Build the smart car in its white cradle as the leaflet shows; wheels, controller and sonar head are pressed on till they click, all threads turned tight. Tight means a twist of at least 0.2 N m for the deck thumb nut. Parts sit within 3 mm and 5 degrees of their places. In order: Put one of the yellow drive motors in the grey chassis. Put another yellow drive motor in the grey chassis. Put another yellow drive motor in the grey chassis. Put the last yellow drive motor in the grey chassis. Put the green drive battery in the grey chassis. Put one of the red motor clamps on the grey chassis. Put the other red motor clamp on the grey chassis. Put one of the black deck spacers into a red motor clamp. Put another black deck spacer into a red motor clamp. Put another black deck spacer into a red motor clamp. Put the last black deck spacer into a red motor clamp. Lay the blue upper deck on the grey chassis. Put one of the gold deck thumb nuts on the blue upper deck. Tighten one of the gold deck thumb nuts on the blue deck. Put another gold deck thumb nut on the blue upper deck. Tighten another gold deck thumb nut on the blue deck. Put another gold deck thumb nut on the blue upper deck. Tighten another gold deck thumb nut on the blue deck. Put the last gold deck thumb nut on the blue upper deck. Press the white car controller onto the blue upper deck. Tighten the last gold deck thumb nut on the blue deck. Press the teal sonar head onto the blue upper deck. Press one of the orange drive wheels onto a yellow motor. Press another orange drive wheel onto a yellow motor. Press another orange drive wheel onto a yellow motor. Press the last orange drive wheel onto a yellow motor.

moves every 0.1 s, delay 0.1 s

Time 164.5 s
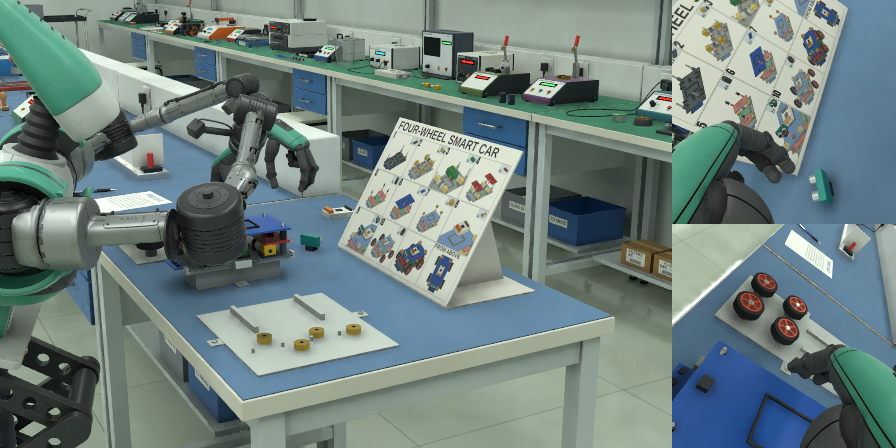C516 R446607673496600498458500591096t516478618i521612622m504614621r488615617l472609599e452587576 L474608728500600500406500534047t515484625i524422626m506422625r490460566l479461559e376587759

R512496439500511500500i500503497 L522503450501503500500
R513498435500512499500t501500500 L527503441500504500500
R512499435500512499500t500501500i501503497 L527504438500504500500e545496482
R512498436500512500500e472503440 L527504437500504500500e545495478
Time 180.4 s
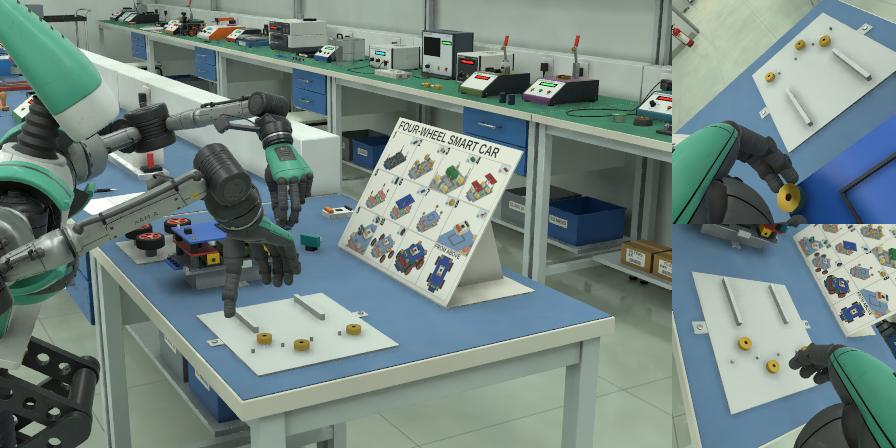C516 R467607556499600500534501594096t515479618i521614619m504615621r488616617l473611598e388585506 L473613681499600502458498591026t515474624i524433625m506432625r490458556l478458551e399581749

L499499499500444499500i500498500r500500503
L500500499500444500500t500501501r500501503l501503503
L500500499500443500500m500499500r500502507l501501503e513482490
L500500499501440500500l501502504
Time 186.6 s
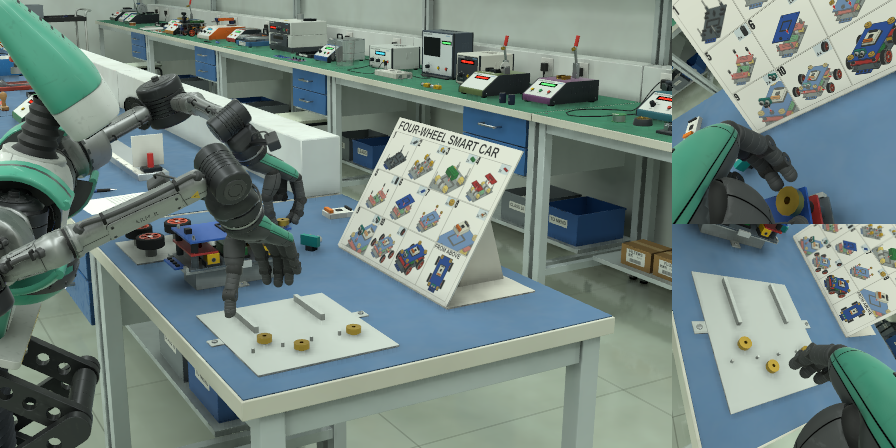C516 R467607556499600499534501594096t515479618i521614619m504615621r488616617l473611598e388585506 L473613680500600499427499432029t515475624i524431626m506431625r490460565l479461559e410565736

hold
L500500499500500501500t500498500i500503500m500502500
Lt500495500i500505500m500504500
L499500501i500506500m500504500
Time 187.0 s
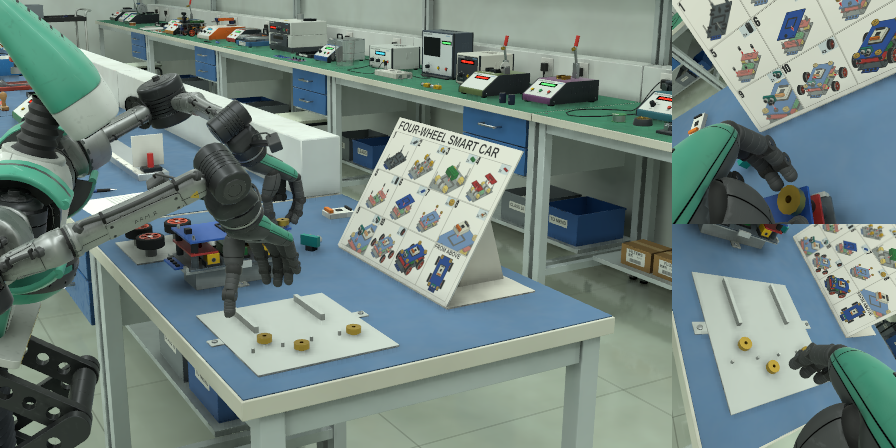C516 R467607556499600499534501594096t515479618i521614619m504615621r488616617l473611598e388585506 L473613680499600500428500431028t515475624i524431626m506431625r490460566l478461559e411565735

Lt499496500i500505500m500504500
Lt499500500i500501500m500499500
Lt500494498i500503499m500501499r500500499l501500499
L499500500500503500500t501488496i499505498m500504498r500500497l501500497
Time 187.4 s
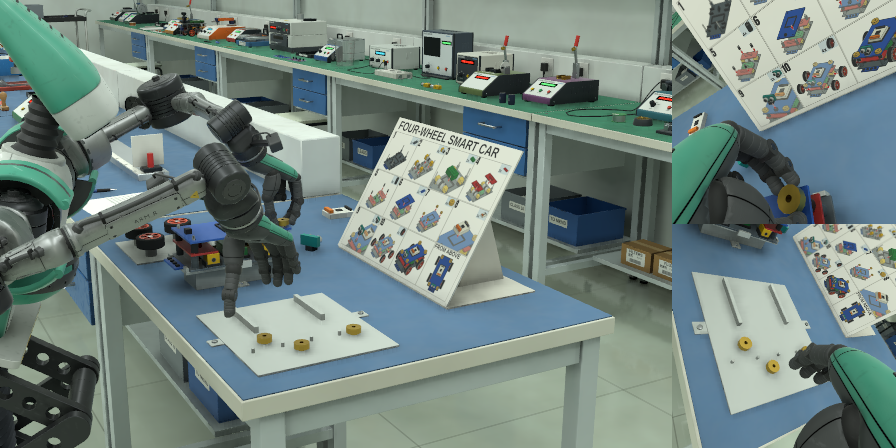C516 R467607556499600499534501594096t515479618i521614619m504615621r488616617l473611598e388585506 L473613680499600500428499431021t515472625i524436626m506435625r490460566l478461559e411565735

L499500500500522500500t501485496i499507498m500506498
L500500501499545500500i499507498r500500497l501500497
L500499501499560500500i499508498m500505499r500500497e461519536
L500499501499564500500t501489497i499507498m500504499r500500497l500500498
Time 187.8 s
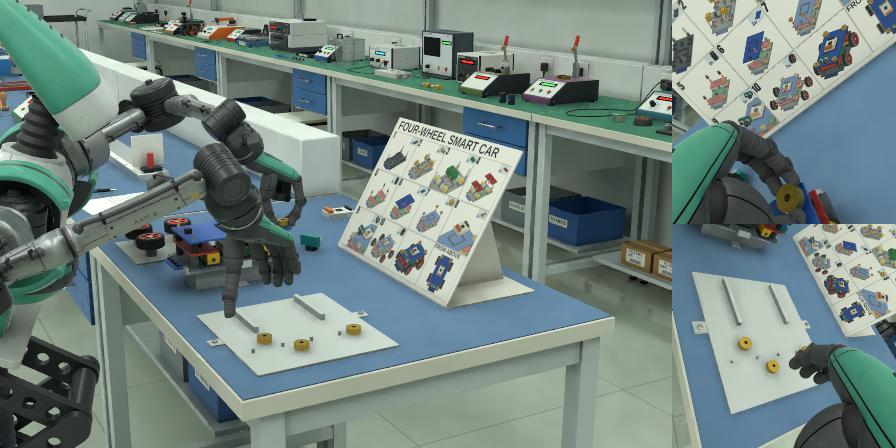C516 R467607556499600500534501594096t515479618i521614619m504615621r488616617l473611598e388585506 L473614680498600500407498464017t516469624i524437625m506437624r490460562l479461556e406568741

L500500500499562500500t501487496i499508497m500505498r500500497l500500498
L500500500499558499500t501485495i498509497r500499497l500500498e479518516
L500499500499556499500r500499497l500499498
L500499500499556500500l500499498
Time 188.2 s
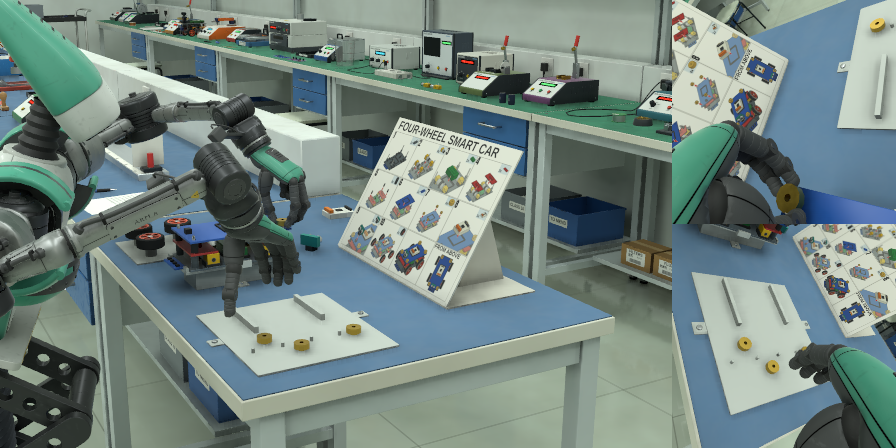C516 R467607556499600499534501594096t515479618i521614619m504615621r488616617l473611598e388586506 L473614681499600501411499545017t516469624i524437625m506437624r490460559l479460553e394576751

L501499500499557500500r500499498e517519494
L501499500499560500500
L500499500499563499500r500499499l500499499
L500499500499565500500
